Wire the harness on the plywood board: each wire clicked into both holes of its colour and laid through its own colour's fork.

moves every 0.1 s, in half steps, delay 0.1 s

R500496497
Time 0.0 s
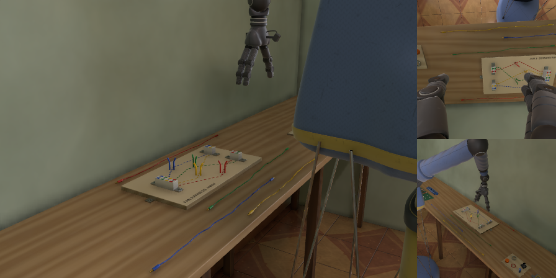C518 R546568642500600500436500423152t500408677i515590678m485590678e636418645

hold
hold
R501498496
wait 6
R500492497
R500478497e501486501
R500460497e501470501
R500446494e504460501
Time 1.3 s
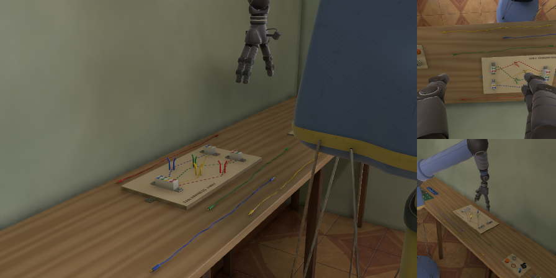C518 R546565642500600500436500423152t500408677i515590678m485590678e636417644

R500448494e504462501
R500456497e502464504
R501458499e499464504
R500464497e496466507
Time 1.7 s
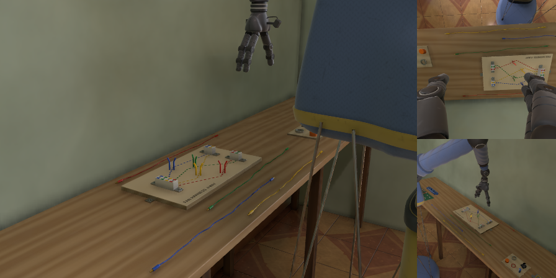C518 R546555642500600500436500423152t500408677i515590678m485590678e636408644

R500480497e496482507
hold
R501498496
hold
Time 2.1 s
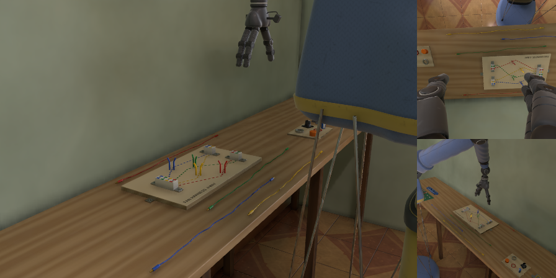C518 R546552642500600500436500423152t500408677i515590678m485590678e635402645

hold
R501474496t500502500i500498500m500498500
R500454497t500511500i500489500m500489500
R500446497t500512500i500488500m500488500
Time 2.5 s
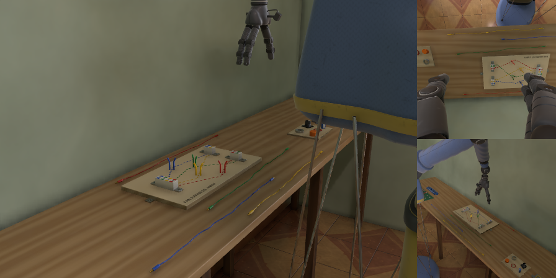C518 R546549642500600500436500423152t500410677i515589678m485589678e636402644

R500454494t500510499i500489499m500489499
R500472494t500508499i500490499m500490499
Rt500507500i500489500m500489500
Rt500506500i500488500m500488500
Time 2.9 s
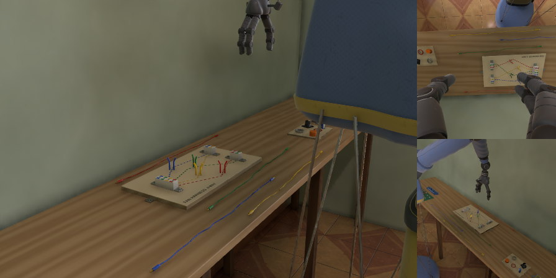C518 R546541642500600500436500423126t500424676i515573678m485573678e640397641

Rt500506500i500488500m500488500
Rt500507500i500488500m500488500
R501496496t500508500i500488500m500488500
R501494496t500509500i500488500m500488500
